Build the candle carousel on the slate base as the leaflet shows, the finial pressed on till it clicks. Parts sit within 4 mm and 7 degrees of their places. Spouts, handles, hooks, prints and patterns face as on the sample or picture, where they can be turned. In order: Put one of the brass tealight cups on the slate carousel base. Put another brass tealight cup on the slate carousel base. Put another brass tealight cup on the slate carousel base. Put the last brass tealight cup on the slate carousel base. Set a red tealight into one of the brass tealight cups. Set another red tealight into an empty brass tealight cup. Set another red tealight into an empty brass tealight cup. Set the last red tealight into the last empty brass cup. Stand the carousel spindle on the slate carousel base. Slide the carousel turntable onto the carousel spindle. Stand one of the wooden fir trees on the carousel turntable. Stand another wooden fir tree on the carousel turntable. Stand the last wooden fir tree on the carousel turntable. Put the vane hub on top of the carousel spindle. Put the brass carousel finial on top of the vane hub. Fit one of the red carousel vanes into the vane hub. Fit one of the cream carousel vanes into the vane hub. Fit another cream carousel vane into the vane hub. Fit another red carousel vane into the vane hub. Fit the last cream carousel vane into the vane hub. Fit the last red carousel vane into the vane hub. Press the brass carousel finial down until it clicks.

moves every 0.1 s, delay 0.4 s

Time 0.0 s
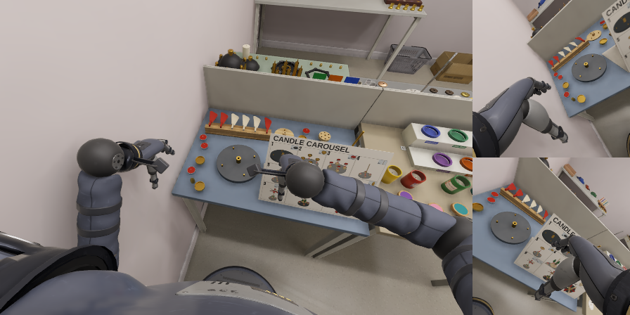C555 R536637323500600500519500598096t515488623i521606624m504606625r487607622l472604602e606601270 L447627328500600500481500402096t515512623i521394624m504394625r487393622l472396602e425631247 E511555

hold
R503495502500501500500
R508487506500502500500
R517482515500506500500
R528481523500510500500
R536482529500513500500
R539483532500515500500
R540485533500516500500e507485506
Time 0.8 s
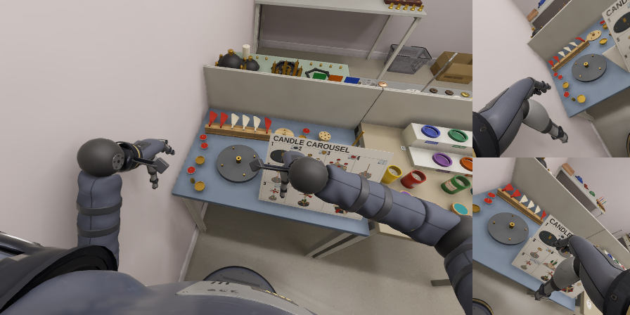C555 R539633326500600500524500597096t515488623i521606624m504606625r487607622l472604602e607599271 L447627328500600500481500402096t515512623i521394624m504394625r487393622l472396602e425631247 E511555

R541486534500516500500
R541487534500515500500
R541487534500515499500
R541488534501515499500
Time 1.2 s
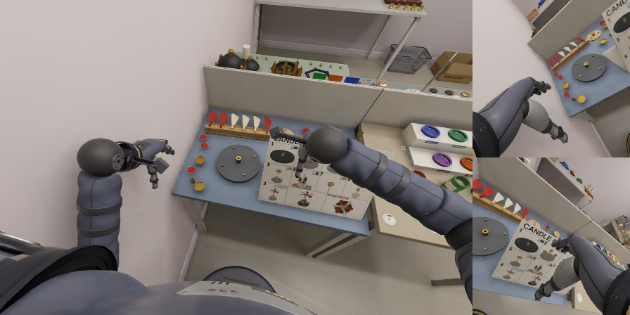C555 R555626339500600500544500590096t515488623i521606624m504606625r487607622l472604602e611593272 L447627328500600500481500402096t515512623i521394624m504394625r487393622l472396602e425631247 E511555

R541489533501516500500
R540491533500515500500
R538492532500514499500e494486515
R531497526501511499500
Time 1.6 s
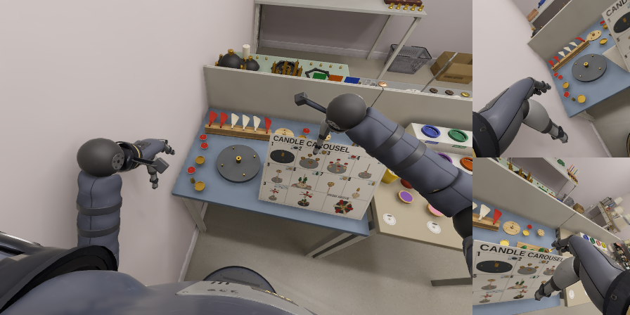C555 R573620354500600500563500578096t515488623i521606624m504606625r487607622l472604602e611588276 L447627328500600500481500402096t515512623i521394624m504394625r487393622l472396602e425631247 E511555

R523501519501508499500
R513503510
R505501504501502500500
hold
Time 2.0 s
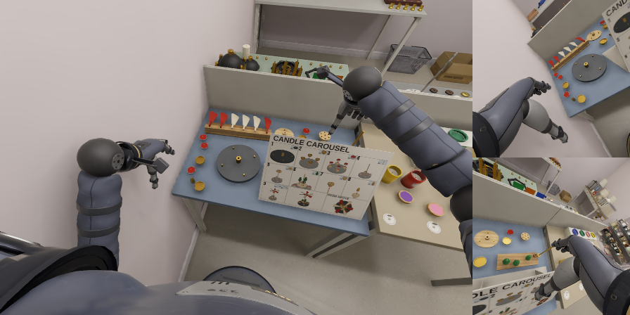C555 R589617367500600500577501564096t515488623i521606624m504606625r487607622l472604602e609583281 L447627328500600500481500402096t515512623i521394624m504394625r487393622l472396602e425631247 E511555

R499500499500500500500
hold
R500500500
hold
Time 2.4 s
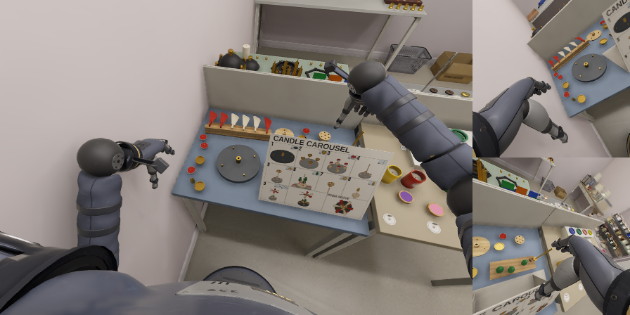C555 R593618370500600500580500560096t515488623i521606624m504606625r487607622l472604602e608583282 L447627328500600500481500402096t515512623i521394624m504394625r487393622l472396602e425631247 E511555

R500500500
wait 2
B500500498
B500500489
B500500472
R502500499 B500500454
R504500498 L503499500 B500500441
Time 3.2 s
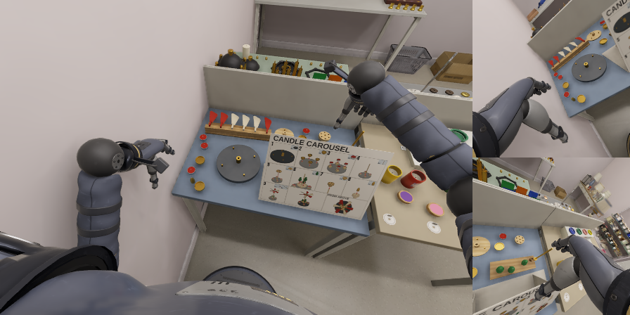C555 R593618370500600500580500560096t515488623i521606624m504606625r487607622l472604602e608583282 L447627328500600500481500402096t515512623i521394624m504394625r487393622l472396602e425631248 E511555

B500500436
B500500436
B500500443
B500500455
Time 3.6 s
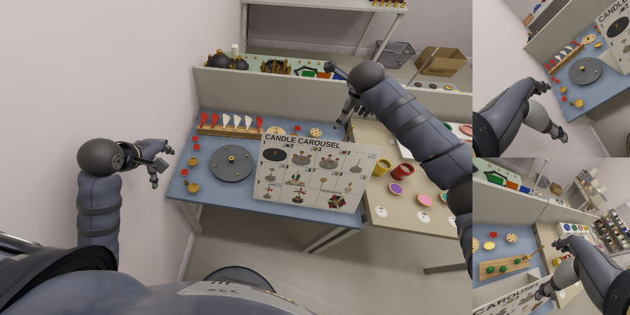C555 R593618370500600500580500560096t515488623i521606624m504606625r487607622l472604602e609583282 L447627328500600500481500402096t515512623i521394624m504394625r487393622l472396602e426631247 E511555

B500500472
R498500501
R497500502 L498500499
hold
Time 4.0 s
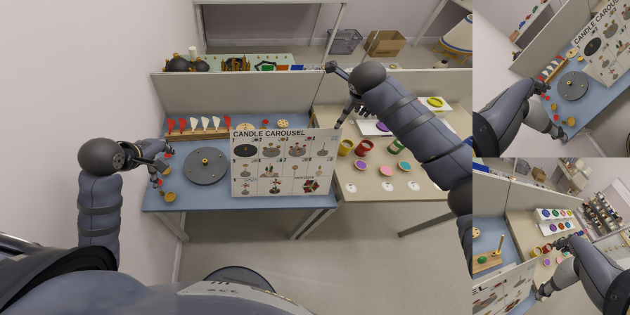C555 R593618370500600500580500560096t515488623i521606624m504606625r487607622l472604602e608583282 L447627328500600500481500402096t515512623i521394624m504394625r487393622l472396602e425631248 E511555

hold
L500500500
hold
hold
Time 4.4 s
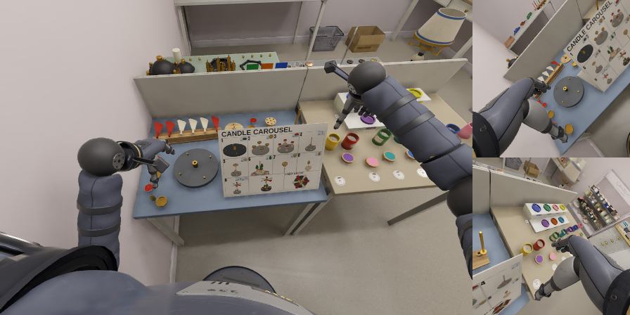C555 R592618370499600500580500561096t515488623i521606624m504606625r487607622l472604602e608583282 L447627328500600500481500402096t515512623i521394624m504394625r487393622l472396602e425631248 E511555

hold
hold
hold
Lr500504501
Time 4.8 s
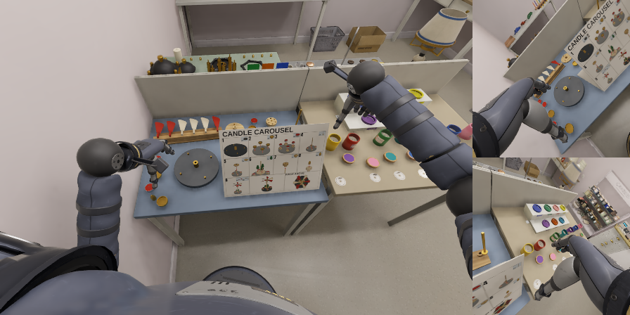C555 R592618370500600500580500560096t515488623i521606624m504606625r487607622l472604602e608583283 L447627328500600500481500402096t515512623i521394624m504394625r487393622l472396602e425631248 E511555

Li501500500m501500500r500524499l501512505
Li502500500m502500500r501557481l505543504
Li502500500r502558455l507562480
Lr503535451l505547456
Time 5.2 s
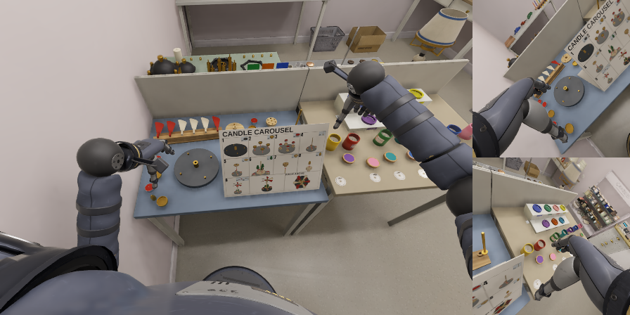C555 R593618370500600500580500561096t515488623i521606624m504606625r487607622l472604602e608583283 L447627328500600500481500402096t515512623i521394624m504394625r487393622l472396602e425631247 E511555

Lr501509470l502519459
Ll500501478
Lr500500498l501500495
L499500501t500495501i500509501m500506500r500500496l501499497
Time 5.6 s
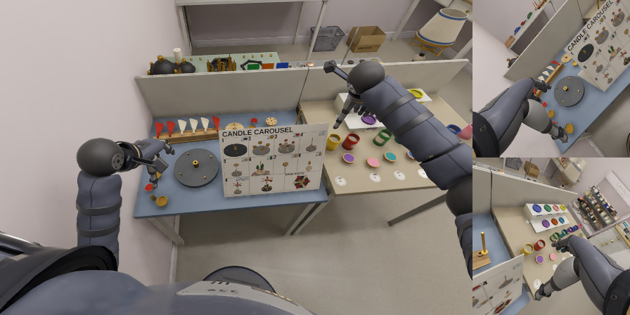C555 R592618370500600500580500561096t515488623i521606624m504606625r487607622l472604602e608583283 L447627328500600500481500402096t515512623i523395624m506394625r489457589l478454594e425631247 E511555

L495499504t500488501i500515501m500512500
L490501508500499500500t500488501i500513500m500512500
L485513514500497500500t500487500i501511500m500512500l500500499
L480526518500496500500t500488500i501505500m500512500
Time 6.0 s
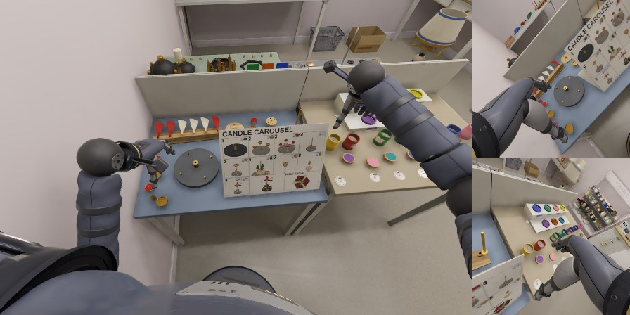C555 R592618370500600500580500560096t515488623i521606624m504606625r487607622l472604602e608583283 L447627328500600500481500402096t515512623i523395624m506394625r490460570l479462562e425631248 E511555

L477536520500495500500t500495500i500505500m500506500
L476541521501494500500t500495500i500504500m500505500
L476543522501494500500t500493500i500504500r500499499
L476543522500494500500t499500500i500501500m500501500
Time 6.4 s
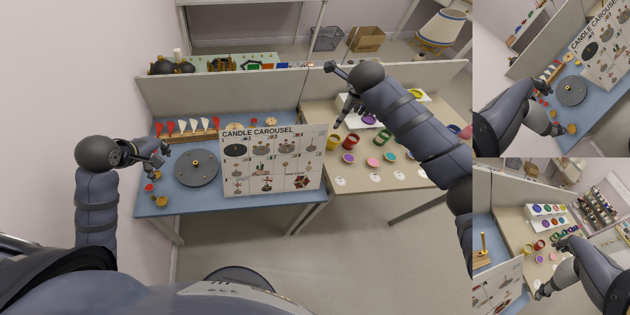C555 R592618370500600500580500561096t515488623i521606624m504606625r487607622l472604602e608583283 L443629331500600500482500402073t515498624i523411625m506408625r490460567l479461560e424631248 E511555

L476543521500494500500t500493500i500504500m500504500
L476543521501494500500t500501500i499500500m501501500
L476543522501494501500i500499500
L477542522501494501500m500499500
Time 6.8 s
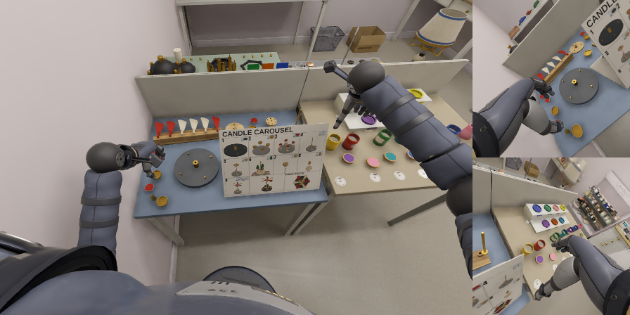C555 R592618370500600500580500561096t515488623i521606624m504606625r487607622l472604602e608583283 L432648341500600499491499400056t515488624i524418625m506417625r490460566l479461559e424631245 E511555

L477543521501494500500
L477543521501494500500
L478543520500494501500
L481540518500494501500
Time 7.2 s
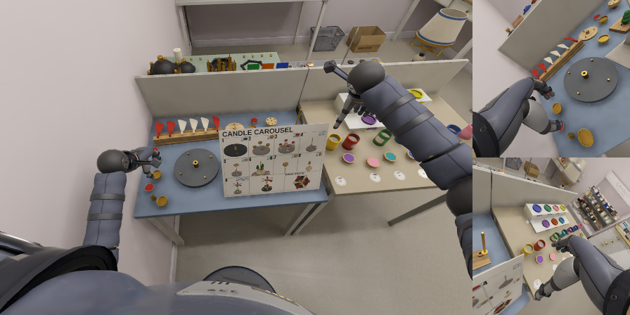C555 R592618370500600500580500561096t515488623i521606624m504606625r487607622l472604602e608583283 L423664349500600499499499400054t515488624i523418625m507418625r490460566l479461559e424631248 E511555

L487532513501496500500
L492522508501498500500
L496511503
hold
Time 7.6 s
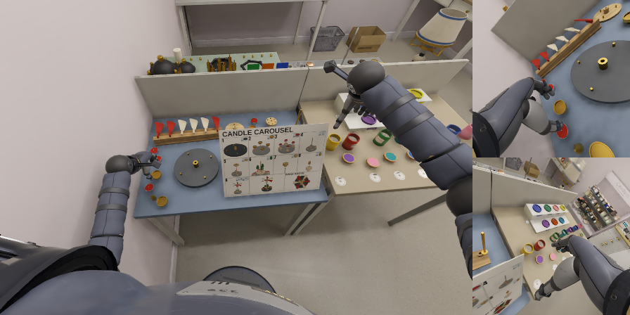C555 R592618370500600500580500561096t515488623i521606624m504606625r487607622l472604602e608583283 L413683358500600499508499400056t515489624i524418625m506418625r490460566l479461559e424631256 E511555

hold
hold
hold
hold
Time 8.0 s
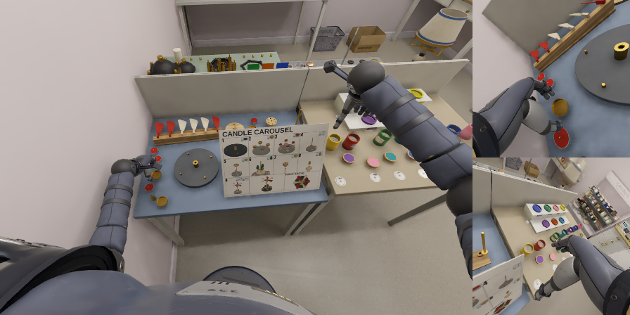C555 R593618370500600500580500560096t515488623i521606624m504606625r487607622l472604602e608583282 L409693362501600499511499401056t515489624i524418625m506418625r490460566l479461559e425630261 E511555

hold
L503506502
L504512504
L503516504
L501515502
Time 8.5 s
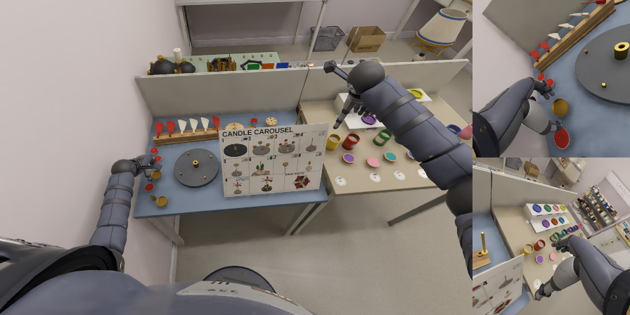C555 R592618370500600500580500560096t515488623i521606624m504606625r487607622l472604602e608583282 L409693362500600500511500401056t515489624i524418625m506418625r490460566l479461559e425630261 E511555

L500509500
L500503499
hold
hold
